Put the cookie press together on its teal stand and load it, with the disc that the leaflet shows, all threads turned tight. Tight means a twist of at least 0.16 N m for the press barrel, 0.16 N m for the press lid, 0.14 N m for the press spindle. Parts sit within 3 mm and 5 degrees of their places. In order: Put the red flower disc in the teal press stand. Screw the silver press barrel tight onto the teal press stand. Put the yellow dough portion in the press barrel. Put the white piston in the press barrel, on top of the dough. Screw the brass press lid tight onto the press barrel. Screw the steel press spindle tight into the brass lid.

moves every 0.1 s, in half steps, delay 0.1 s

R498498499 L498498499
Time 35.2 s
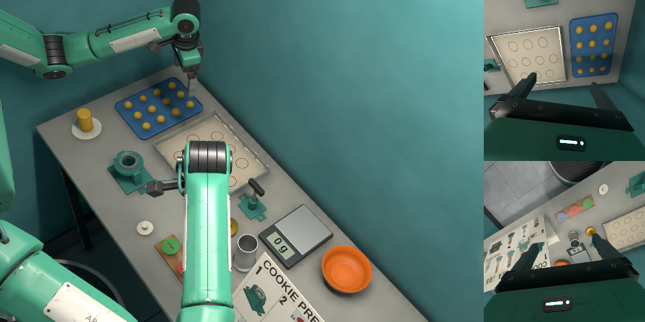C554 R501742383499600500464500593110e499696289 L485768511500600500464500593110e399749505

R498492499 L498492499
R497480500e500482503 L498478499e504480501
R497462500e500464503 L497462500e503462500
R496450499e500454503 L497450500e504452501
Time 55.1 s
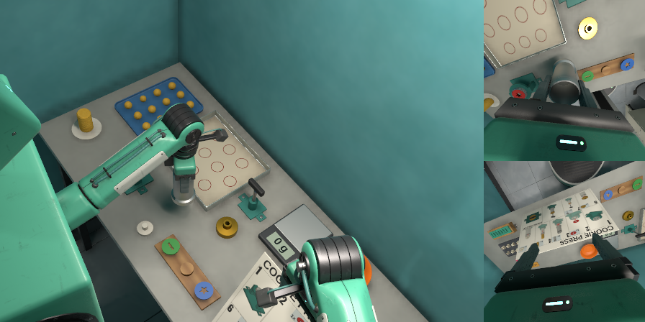C554 R545727331499600500452500588110e557681238 L486780438501600500519500402052e416753382

L393484583500452503500e510498493
L396488583501452501500e518498501
L396490583501454501500e521498509
L408494573501460501500e533496512
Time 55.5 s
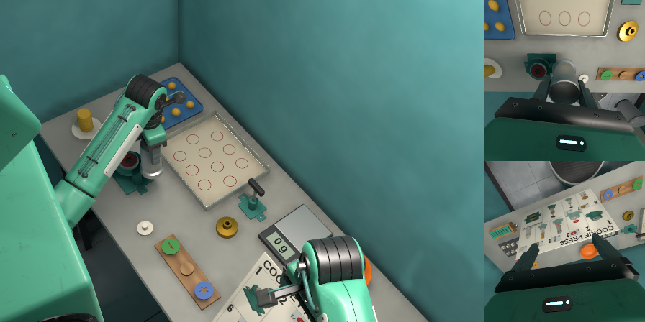C554 R546727330499600500452500588110e557681238 L465777455501600500551499414052e419753379

L423498560501466501500e527496518
L446506539499476501500
L468506525500486500500
L485504510
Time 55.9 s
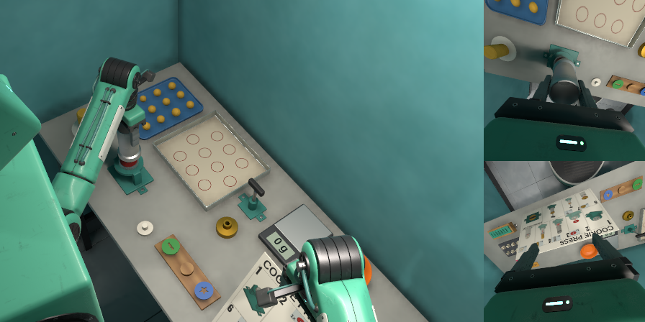C554 R546727331499600500452500588110e557681238 L451777466500600500569499427052e423752382

L494500503501498501500
hold
hold
hold
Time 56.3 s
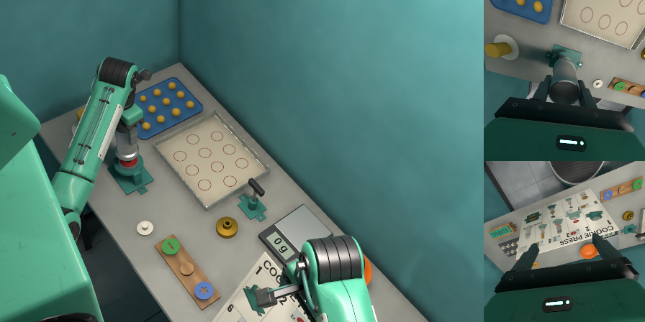C554 R546727330499600500452500588110e557681238 L450778467500600500570500428052e423752382

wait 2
L497510500499490499500e525496491
L499520499499480499500e546490481
L500528497500474500500e543490478
L499530499501474501500
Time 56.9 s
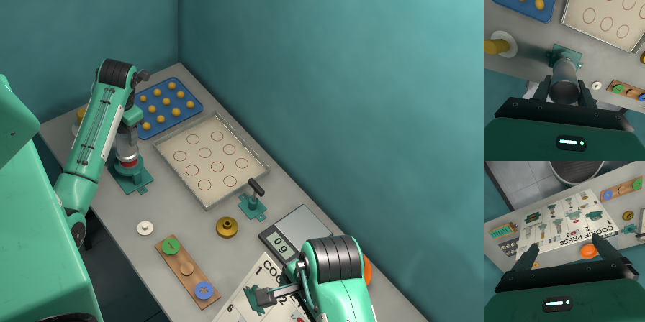C554 R545727331499600500452500588110e557681238 L449779467500600500573499432052e428751380

L499524499500482500500
L499516499500490500500
L497514500
L497512500
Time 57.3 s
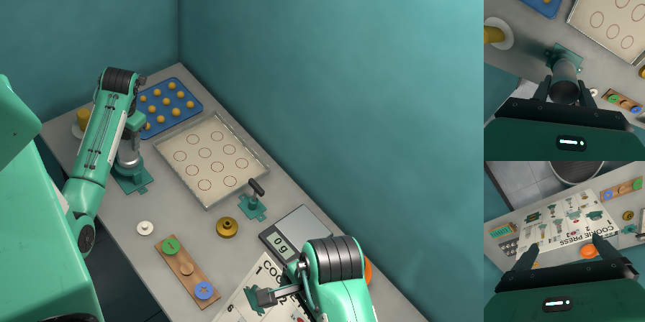C554 R546727331499600500452500588110e557681238 L450786467500600500583500444052e431750377

L497506500
hold
hold
hold
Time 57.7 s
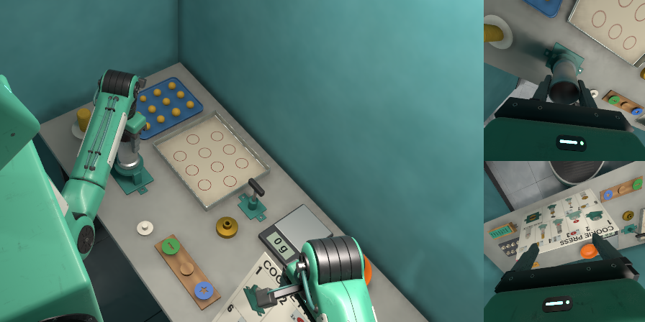C554 R545727330499600500452500588110e557681238 L450787467500600500583500445052e431750377

L499500501501544499500
L499500501501588499500e426516523
L499502501501608499500
L499502501501608499500
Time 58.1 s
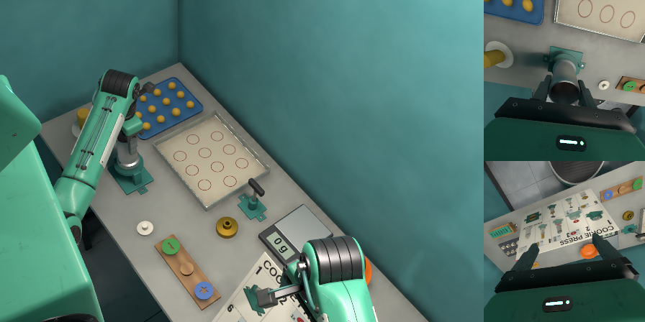C554 R546727330499600500452500588110e557681238 L450787467500600500555500417052e424752379

L499502501501610499500e409506543
L499502501500608500500
L499502501500610500500
L499502501500610500500e412488557
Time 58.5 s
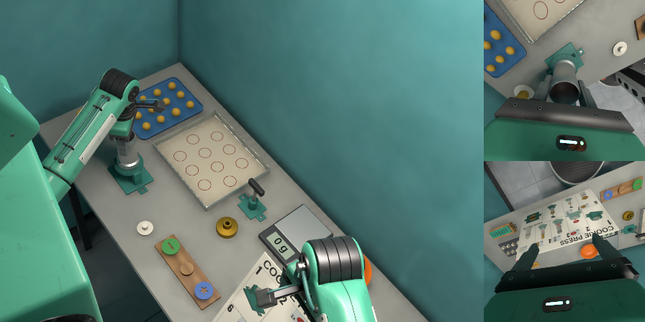C554 R545727330499600500452500588110e557681238 L450787467500600500480500402052e405753387

L499502501500608500500
L499502501500610500500
L499502501500610500500
L499502501500610500500
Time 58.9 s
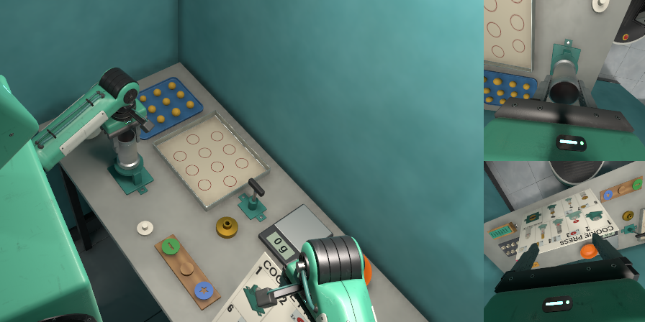C554 R545727330499600500452500588110e557681238 L450787467500600500416500446052e388750399

L499502501500608500500
L500502500501610499500e436456575
L500502500501610499500
L500502500501610499500
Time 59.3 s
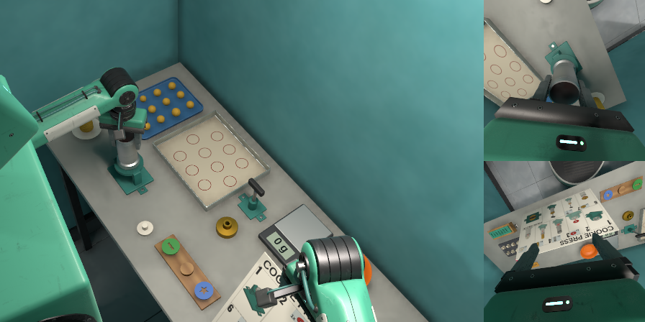C554 R545727330499600500452500588110e557681238 L450787467500600500401500511052e374742413

L500502500500608500500
L500502500500608500500
L500502500500610500500
L500502500500610500500
